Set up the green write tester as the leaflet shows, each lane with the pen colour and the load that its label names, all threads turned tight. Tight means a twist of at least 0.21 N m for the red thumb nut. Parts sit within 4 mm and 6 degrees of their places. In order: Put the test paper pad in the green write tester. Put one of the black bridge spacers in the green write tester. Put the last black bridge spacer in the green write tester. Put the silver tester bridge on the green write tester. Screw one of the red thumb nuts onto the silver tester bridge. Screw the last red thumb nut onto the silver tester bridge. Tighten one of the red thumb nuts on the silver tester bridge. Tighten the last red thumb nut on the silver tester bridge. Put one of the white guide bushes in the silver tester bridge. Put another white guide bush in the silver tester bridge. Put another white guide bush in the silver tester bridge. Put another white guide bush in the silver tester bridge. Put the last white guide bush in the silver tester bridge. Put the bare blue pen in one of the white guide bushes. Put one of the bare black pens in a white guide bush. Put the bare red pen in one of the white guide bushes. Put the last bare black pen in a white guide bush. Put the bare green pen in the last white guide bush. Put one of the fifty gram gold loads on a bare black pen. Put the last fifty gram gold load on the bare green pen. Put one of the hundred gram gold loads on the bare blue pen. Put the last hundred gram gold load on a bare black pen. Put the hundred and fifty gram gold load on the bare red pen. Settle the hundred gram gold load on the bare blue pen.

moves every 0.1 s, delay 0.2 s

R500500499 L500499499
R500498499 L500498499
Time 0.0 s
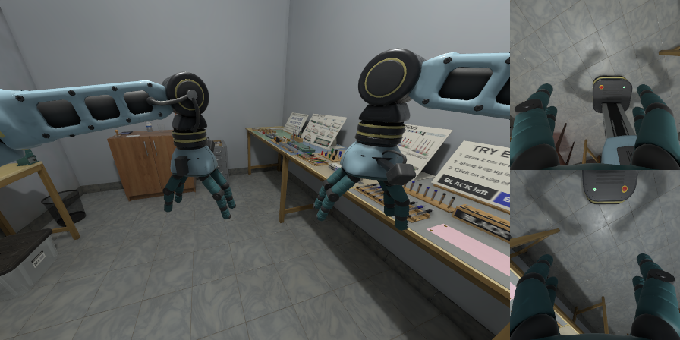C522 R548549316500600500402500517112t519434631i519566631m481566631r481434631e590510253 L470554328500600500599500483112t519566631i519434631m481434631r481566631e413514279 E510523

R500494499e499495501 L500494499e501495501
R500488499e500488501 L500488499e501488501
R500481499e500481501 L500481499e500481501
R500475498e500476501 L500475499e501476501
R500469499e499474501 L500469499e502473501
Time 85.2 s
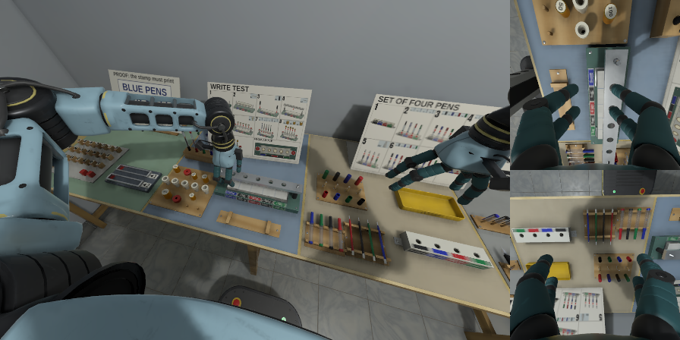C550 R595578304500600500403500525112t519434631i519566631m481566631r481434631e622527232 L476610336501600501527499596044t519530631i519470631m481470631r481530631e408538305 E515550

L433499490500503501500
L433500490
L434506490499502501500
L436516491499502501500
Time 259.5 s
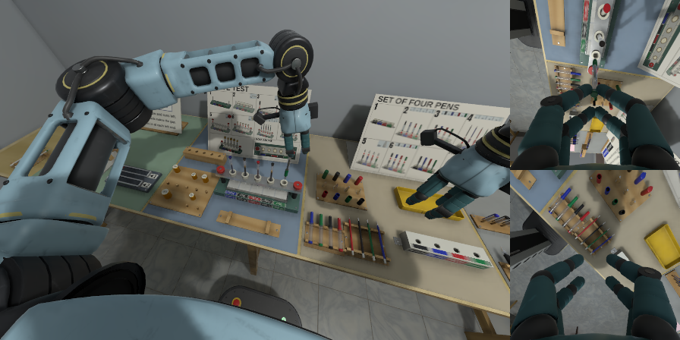C550 R589577294500600500582500558030t519477631i519523631m481524631r481477631e624529226 L528578333525597498508499600004t519509631i519489632m481494630r481506630e440534315 E515550

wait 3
L498500500
L497500500
hold
hold
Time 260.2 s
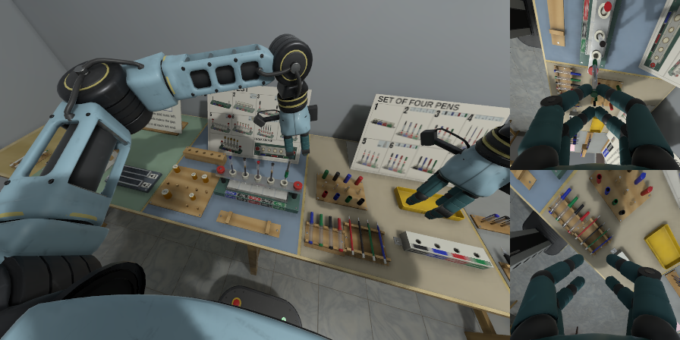C550 R589577294500600500582500557030t519477631i519523631m481524631r481477631e624529226 L528579333526597498508500600004t519509631i519489632m481494630r481506630e440535315 E515550

hold
L500501501
L501504502499500501500
L501510502
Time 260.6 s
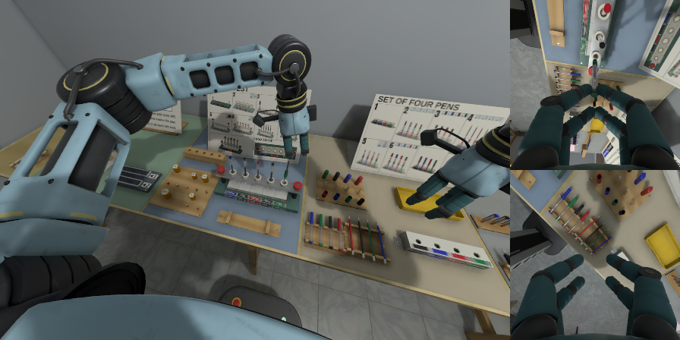C550 R589577294500600500582500558030t519477631i519523631m481524631r481477631e624529226 L528579333526597498508500600004t519509631i519489632m481494630r481506630e440535315 E515550

L500515501
L500518500
L499518500
L499516500
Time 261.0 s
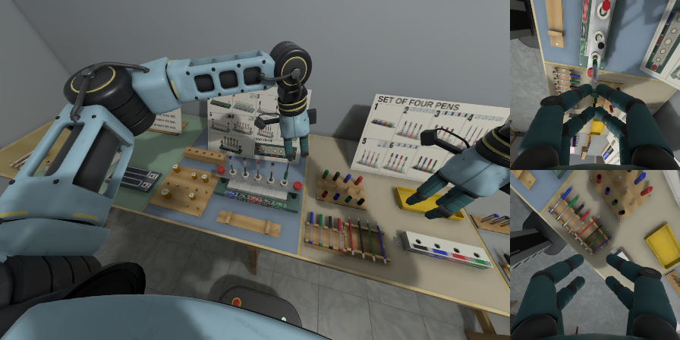C550 R589577294500600500582500558030t519477631i519523631m481524631r481477631e624529226 L529583334524597497508501600004t519509631i519489632m481494630r481506630e441536316 E515550

L498514500
L498513499
L499513499
L499514499
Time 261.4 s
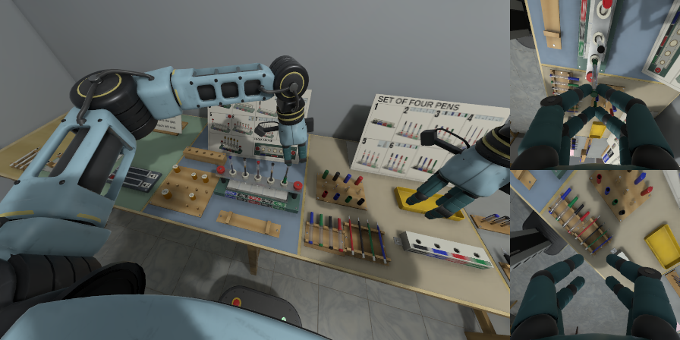C550 R589577294500600500582500558030t519477631i519523631m481524631r481477631e624529226 L529588334525597497508501600004t519509631i519489632m481494630r481506630e441538316 E515550

L499515499
L499515499
L499514499
L499511499
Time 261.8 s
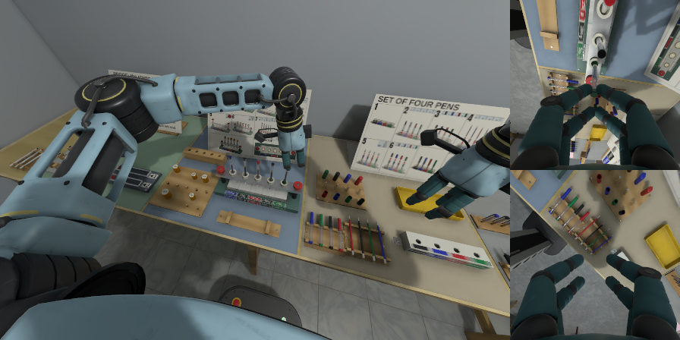C550 R589577294500600500582500558030t519477631i519523631m481524631r481477631e624529226 L529593334525597497508501600004t519509631i519489632m481494630r481506630e441540316 E515550

L498508499
hold
hold
hold
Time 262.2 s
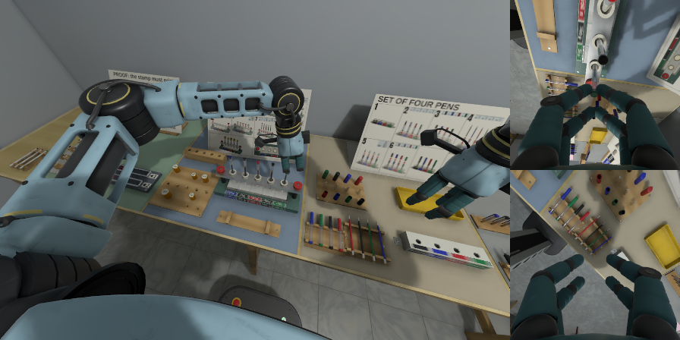C550 R589577294500600500582500558030t519477631i519523631m481524631r481477631e624529226 L529597334525597497508501600004t519509631i519489632m481494630r481506630e441542317 E515550

hold
Lt500496498i500508497m500505498r500495498
Lt500501500i500500501m500499500r500499500
Lt500502500i500498500m500498500r500502500
Lt500504500i500496500m500496500r500504500
Lt500510500i500490499m500490500r500511500
Lt500515500i500486499m500484501r500516501
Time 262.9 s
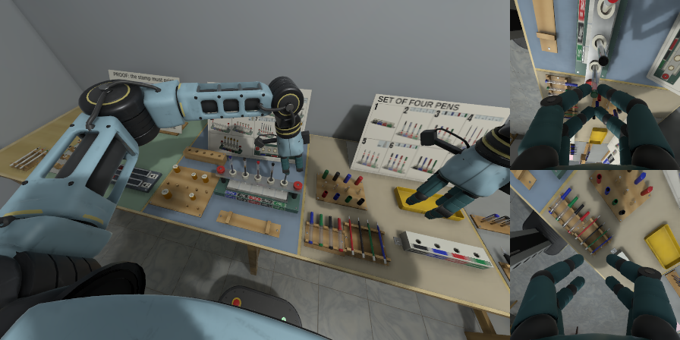C550 R589577294500600500582500558030t519477631i519523631m481524631r481477631e624529226 L529597334525597497508501600007t519511631i519487632m481492630r481507630e441542317 E515550

Lt500511500i500490499r500514501
hold
Li500499500m500496500r500505500
Lm500498500
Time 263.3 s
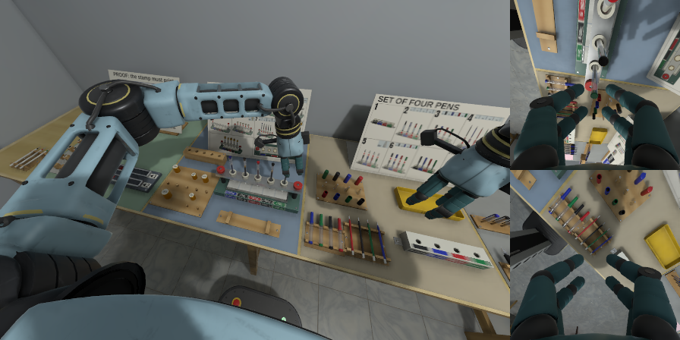C550 R589577294500600500582500558030t519477631i519523631m481524631r481477631e624529226 L529597334525597497508501600032t519524631i519476631m481479631r481520631e440542317 E515550

L499495500
L499487500
L491479499500498500500
L476475499500497499500
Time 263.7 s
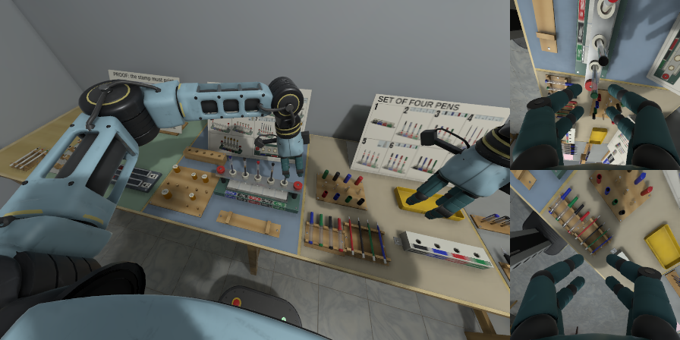C550 R589577294500600500582500558030t519477631i519523631m481524631r481477631e624529226 L529597334525597497508501600034t519525631i519475631m481476631r481525631e440542317 E515550

L459478498500495498500e459491493
L444485498500494496500e443495488
L435493498500492496500
L431499498500491495500
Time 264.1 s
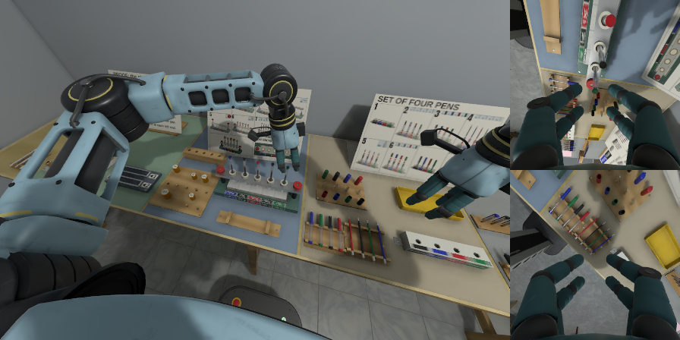C550 R589577294500600500582500558030t519477631i519523631m481524631r481477631e623529226 L523590334526597498505500600034t519525631i519475631m481475631r481525631e434540316 E515550

L431502498499490496500
L431503498499490495500
L431503498499490495500
L430503498500490495500
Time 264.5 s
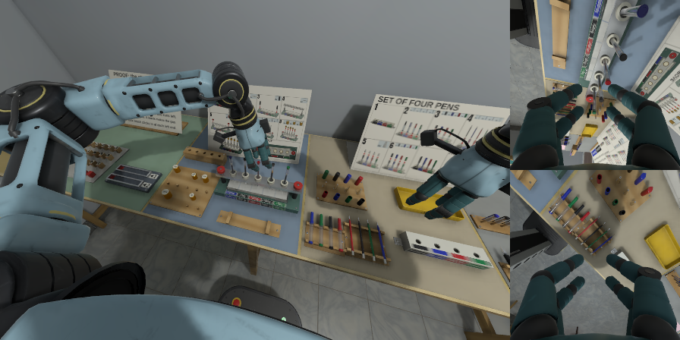C550 R589577294500600500582500557030t519477631i519523631m481524631r481477631e624529226 L502589333531595502495500600034t519525631i519475631m481475631r481525631e412541308 E515550

L430503497500489496500
L430504497500489496500
L430505497501489495500
L431508498501489495500
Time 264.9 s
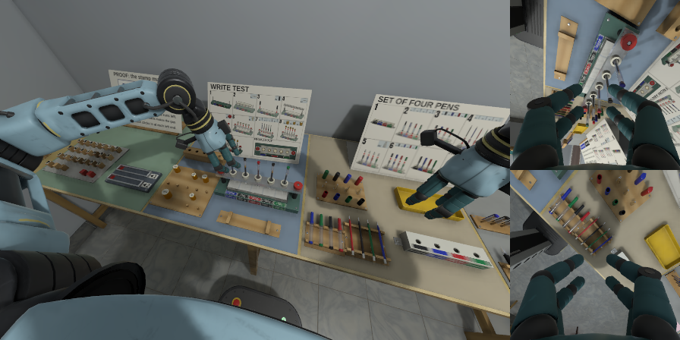C550 R589577295500600500582500557030t519477631i519523631m481524631r481477631e624529226 L480589333537593506484500599034t519525631i519475631m481475631r481525631e392546293 E515550

L435516498501489495500
L442529498501490496500
L455543498501490496500e488511455
L470554498502491497500e493509469
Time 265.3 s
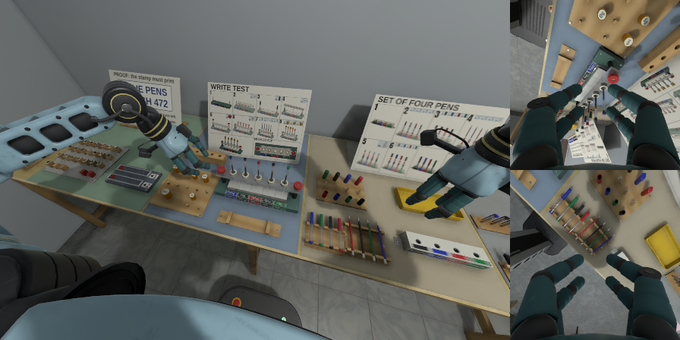C550 R589577295500600500582500557030t519477631i519523631m481524631r481477631e624529226 L457592333542590512471500596034t519525631i519475631m481475631r481525631e380551272 E515550

Re500502501 L483560498502491497500e497507482
L492560499502493498500
L497553499501494498500
L499542498
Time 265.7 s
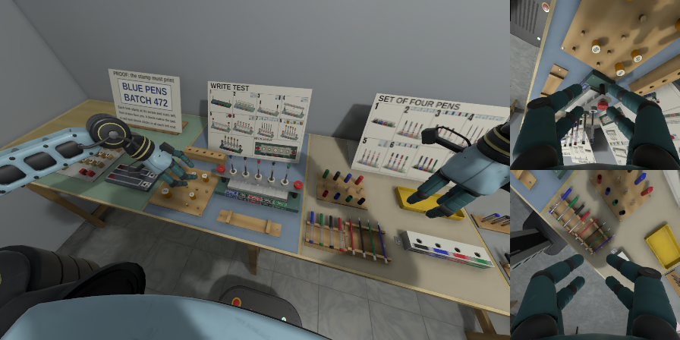C550 R590576295500600500582500558030t519477631i519523631m481524631r481477631e624529227 L446607333545588518461500592034t519525631i519475631m481475631r481525631e377553260 E515550

L500527498
L500514498501499500500
hold
L500501499
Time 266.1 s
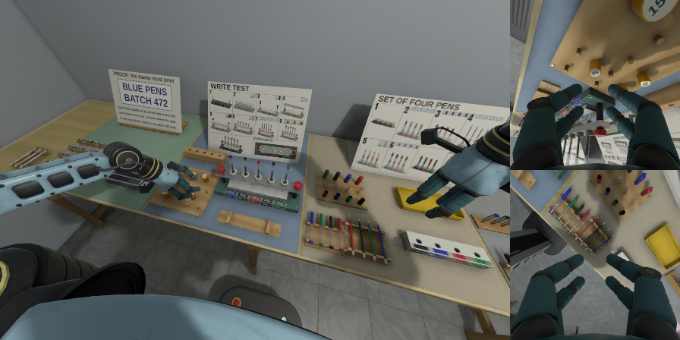C550 R590576295500600500582500558030t519477631i519523631m481524631r481477631e624529227 L445623333545587521457501590034t519525631i519475631m481475631r481525631e378553261 E515550

hold
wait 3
L501499499
L502499499
hold
